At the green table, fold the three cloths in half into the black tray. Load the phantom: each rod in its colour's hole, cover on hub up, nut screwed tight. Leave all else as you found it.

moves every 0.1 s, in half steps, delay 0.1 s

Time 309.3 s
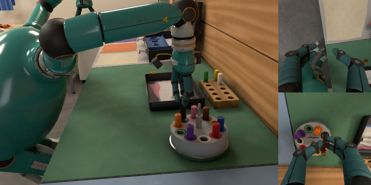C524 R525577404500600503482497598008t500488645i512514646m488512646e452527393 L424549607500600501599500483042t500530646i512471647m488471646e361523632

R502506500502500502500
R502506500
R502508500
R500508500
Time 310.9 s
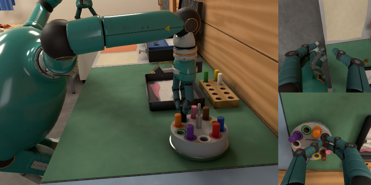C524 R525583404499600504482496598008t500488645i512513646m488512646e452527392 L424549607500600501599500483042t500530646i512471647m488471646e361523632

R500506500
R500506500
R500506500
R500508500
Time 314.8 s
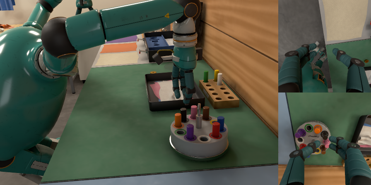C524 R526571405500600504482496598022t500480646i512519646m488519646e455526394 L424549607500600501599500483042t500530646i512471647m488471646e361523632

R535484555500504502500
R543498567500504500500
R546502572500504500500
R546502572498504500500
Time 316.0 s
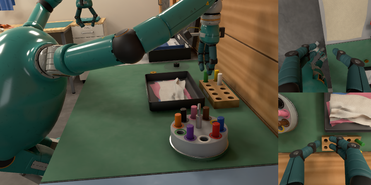C524 R554569449499600502491498600022t500480646i512519646m488519646e495541422 L424549607500600501599500483042t500530646i512471647m488471646e361523632

R538512562500502498500
R537512555500502498500
R535516555498502500500
R535516555498502500500
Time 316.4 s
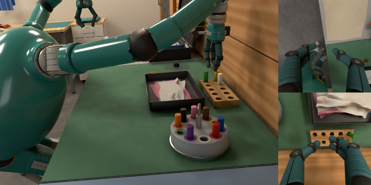C524 R562571460499600501493498600022t500480646i512519646m488519646e501543432 L424549607500600501599500483042t500530646i512471647m488471646e361523632

R535516555
R533516554500502498500
R532518550
R529522543498502500500
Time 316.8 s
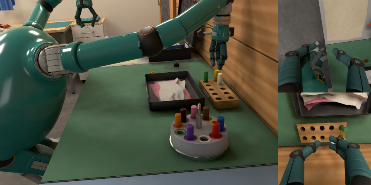C524 R571575474499600501495499600022t500480646i512519646m488519646e506544451 L424549607500600501599500483042t500530646i512471647m488471646e361523632

R518524529
R508524512
R502520498
R500514498
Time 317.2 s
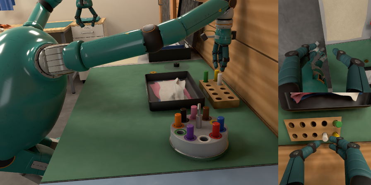C524 R574580479499600500496500600022t500480646i512519646m488519646e507545457 L424549607500600501599500483042t500530646i512471647m488471646e361523632

hold
hold
hold
hold
R500504500
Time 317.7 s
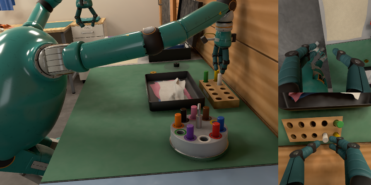C524 R574581479499600500496500600022t500480646i512519646m488519646e507546456 L424549607500600501599500483042t500530646i512471647m488471646e361523632

R500508500
R502512500500500498500
R502514500
R500516500
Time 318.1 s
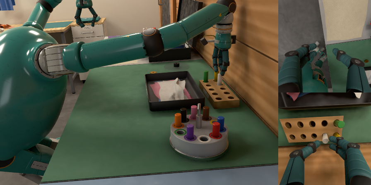C524 R574584479500600500496500600022t500480646i512519646m488519646e507547454 L424549607500600501599500483042t500530646i512471647m488471646e361523632

R500518500
R500518500
R500516500
R500512500
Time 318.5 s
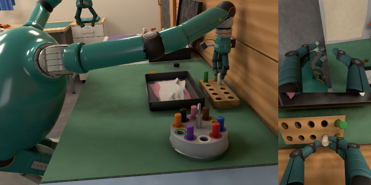C524 R574587479500600500496500600022t500480646i512519646m488519646e507550453 L424549607500600501599500483042t500530646i512471647m488471646e361523632

R500508500
hold
hold
hold
Rt500505500i500496500m500496500
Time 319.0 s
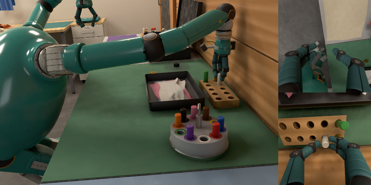C524 R574589479500600500496500600022t500480646i512519646m488519646e507550453 L424549607500600501599500483042t500530646i512471647m488471646e361523632

hold
Rt500505500i500496500m500496500
Rt500506500i500496500m500495500
Rt500505500i500496500
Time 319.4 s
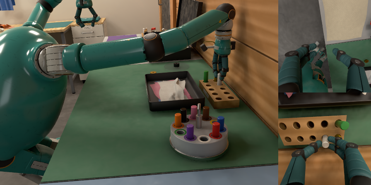C524 R574588479500600500496500600013t500486646i512515646m488515646e507550453 L424549607500600501599500483042t500530646i512471647m488471646e361523632

Rt500503500i500496500m500496500
Rt500502499i500499500m500499500
Rt500507497i500496498m500496498
Rt500512495i500493497m500493497
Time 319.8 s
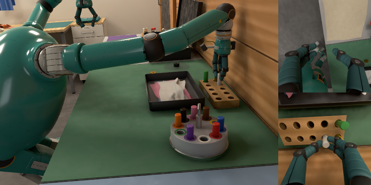C524 R574588479500600500496500600010t500487646i512515647m488513647e507550453 L424549607500600501599500483042t500530646i512471647m488471646e361523632

Rt500514494i500490496m500491496
Ri500490496
Ri500489496m500491497
hold
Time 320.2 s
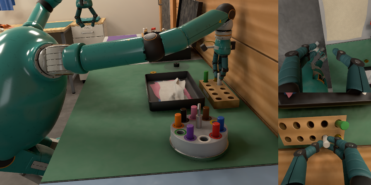C524 R574589479500600500496500600007t500489645i512514646m488512646e507550453 L424549607500600501599500483042t500530646i512471647m488471646e361523632

hold
R500494500
R500488500
R500482500
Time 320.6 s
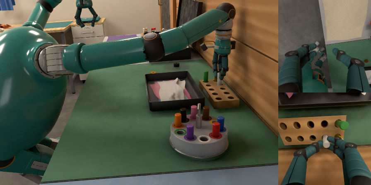C524 R574587479500600500496500600007t500489645i512514646m488512646e507549453 L424549607500600501599500483042t500530646i512471647m488471646e361523632

R500478500
R500472500
R500470498
R498466489
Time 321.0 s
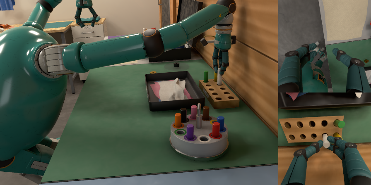C524 R574582479500600500496500600007t500489645i512514646m488512646e507546455 L424549607500600501599500483042t500530646i512471647m488471646e361523632

R495462476
R492460463
R491462455500502500500
R490472453500512500500
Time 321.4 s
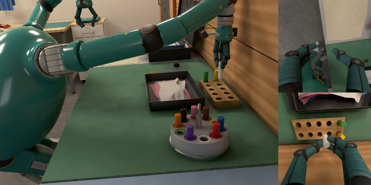C524 R573574473500600500496500600007t500489645i512514646m488512646e506543453 L424549607500600501599500483042t500530646i512471647m488471646e361523632

R490482453500524500500
R490490453500530500500
R488494452500534500500e490496455
R488496452500536500500
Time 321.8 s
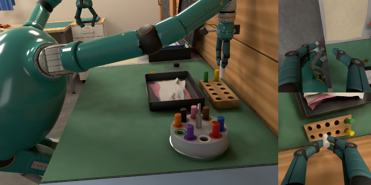C524 R570571461501600500518500598007t500489645i512514646m488512646e504542442 L424549607500600500599500483042t500530646i512471647m488471646e361523632

R488496450500536500500
R488498450500536500500
R488498450500536500500
R488496450500536500500
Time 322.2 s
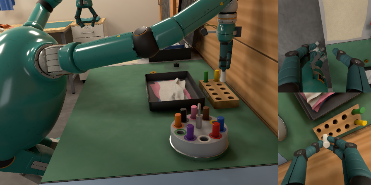C524 R568570450501600500545499590007t500489645i512514646m488512646e501542433 L424549607500600501599500483042t500530646i512471647m488471646e361523632

R488496450500536500500
R488496450500536500500
R488498450500536500500
R488498450500536500500
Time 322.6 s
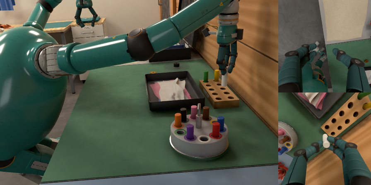C524 R565569439501600500568499574007t500489645i512514646m488512646e497541426 L424549607500600501599500483042t500530646i512471647m488471646e361523632

R488496450500536500500
R488496450500536498500
R488498450500536498500
R488498450500536500500
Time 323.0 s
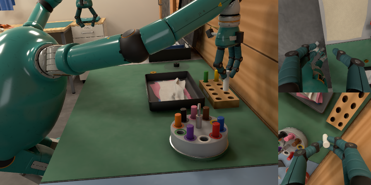C524 R562569428502600500585498552007t500489645i512514646m488512646e493540419 L424549607500600501599500483042t500530646i512471647m488471646e361523632

R488496450500536500500
R488496452500536500500
R488498450500536500500
R490498451500536500500
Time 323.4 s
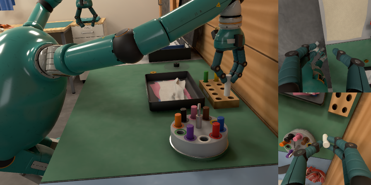C524 R560568417502600499596498527007t500489645i512514646m488512646e490539415 L424549607500600501599500483042t500530646i512471647m488471646e361523632

R488496450500536500500
R488496450500536500500
R488498450500536500500
R488498450498536500500
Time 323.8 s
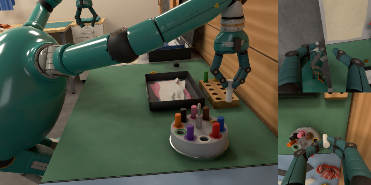C524 R557567406502600499600498499007t500489645i512514646m488512646e487537412 L424549607500600501599500483042t500530646i512471647m488471646e361523632

R488496450498536500500
R488496450500536500500
R488498452500536498500i500488495
R486498454500536498500
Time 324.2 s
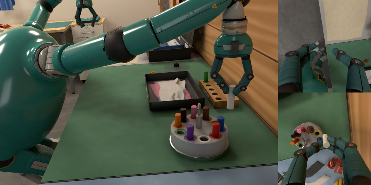C524 R554567395503600498596497471007t500489645i512514646m488512646e485536411 L424549607500600501599500483042t500530646i512471647m488471646e361523632

R483496455498536500500
R480498463500536500500
R474500470500536500500
R469498475500536500500e463486471
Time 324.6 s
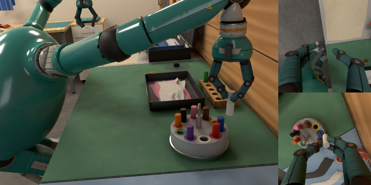C524 R550567387502600498584497446007t500489645i512514646m488512646e481534407 L424549607500600501599500483042t500530646i512471647m488471646e361523632

R464498480500536500500e460486469
R463500484500534500500e453482471
R461500483500536500500
R458500485500536500500
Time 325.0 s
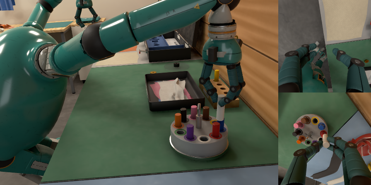C524 R541567382502600497566496425007t500489645i512514646m488512646e471530401 L424549607500600501599500483042t500530646i512471647m488471646e361523632

R460502487500534500500
R470508489500528500500
R479516491500520500500
R489524495
